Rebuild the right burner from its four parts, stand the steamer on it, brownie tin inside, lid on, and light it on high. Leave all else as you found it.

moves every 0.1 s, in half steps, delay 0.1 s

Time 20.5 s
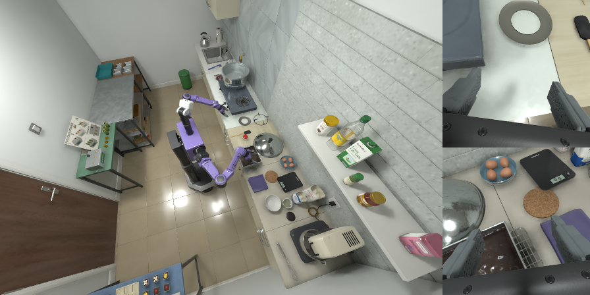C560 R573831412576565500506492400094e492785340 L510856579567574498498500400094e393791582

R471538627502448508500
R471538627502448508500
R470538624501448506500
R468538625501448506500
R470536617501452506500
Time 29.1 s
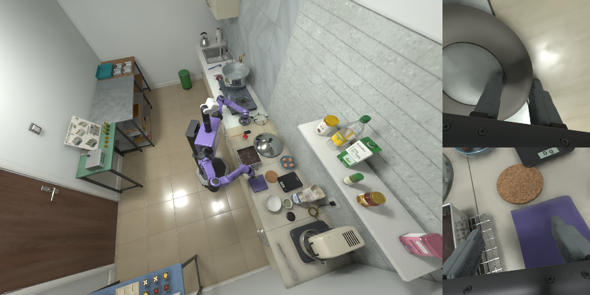C560 R577854378569572508512499401094e477780330 L562888559500600500476500403038e488806587

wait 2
L498472499
L492440497
L472414484
L450408474
L437406482
L438412507
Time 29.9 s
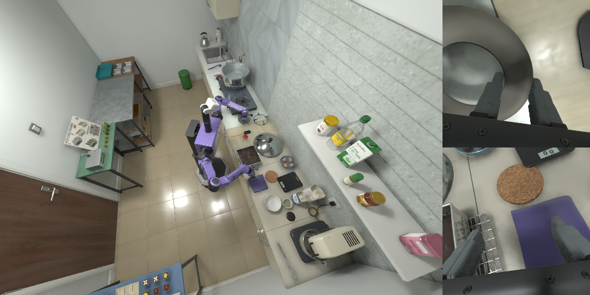C560 R577854378569572508512499401094e477780330 L557873556501600499476500403038e477809587

L457432553
L480456595
L503478622
L514490631499500502500
L520496633
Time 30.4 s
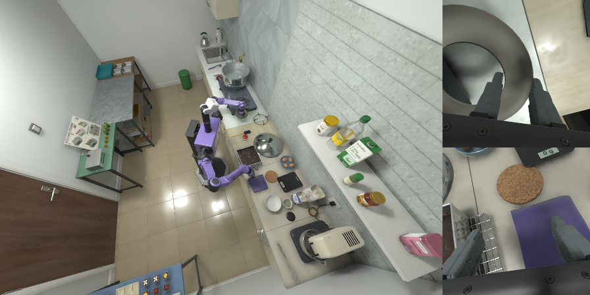C560 R577854378569572508512499401094e477780330 L551861572500600499476499403038e468808586

L521496631
L522498630
L524500631
L523500633
L523500633
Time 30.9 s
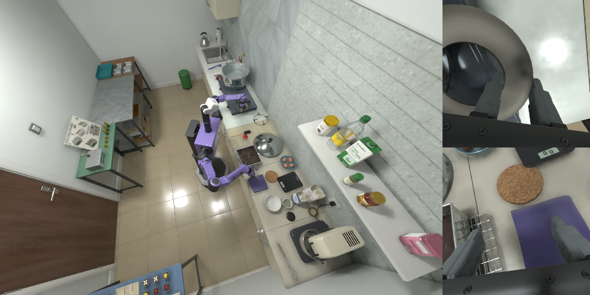C560 R577854378569572508512499401094e477780330 L556861602499600498476498403038e475805587

L524500631
L523504625
L519522601
L515536572503500499500
L508532539
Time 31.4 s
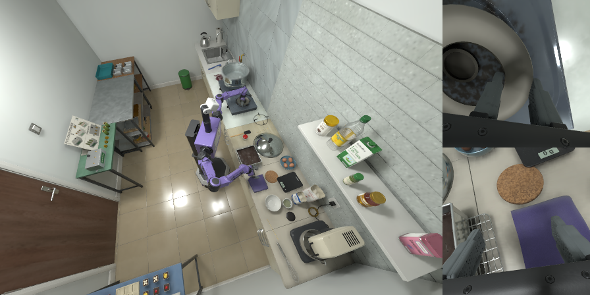C560 R577854378569572508512499401094e477780330 L560863628499600498476497403038e490802587

L503516517
hold
hold
hold
L499506502
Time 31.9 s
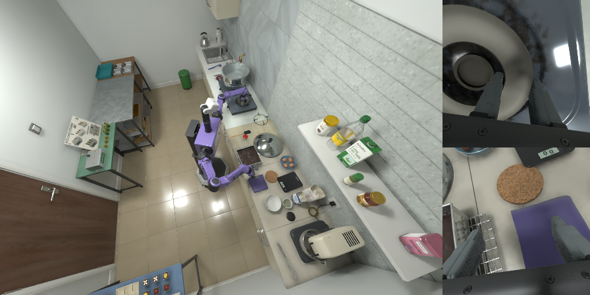C560 R577854378569572508512499401094e477780330 L561866632500600499476498403038e491802587

L499514502
L497518501
L498518499
L497518501
L500518500
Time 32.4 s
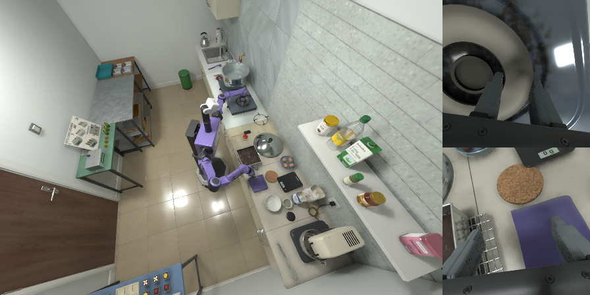C560 R577854378569572508512499401094e477780330 L561870632499600499476498403038e492802587

hold
hold
hold
L498500499498502499510
L500500500499500502506
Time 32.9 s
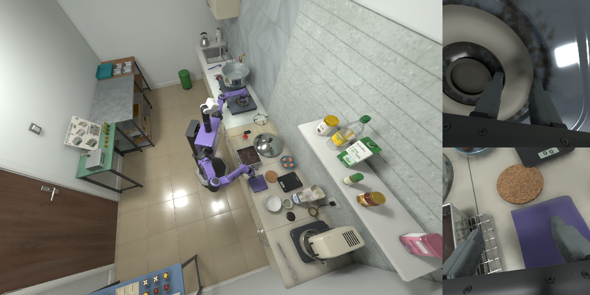C560 R577854378569572508512499401094e477780330 L561872632500600499476499403040e492802587

R498502496500502500500 L501496503500500500500
R480506480501508503500 L501470503
R461512457501516503500 L502442494
R446516440502522504500 L507420468499502494500
R444518439502522504500 L513414441498502492500
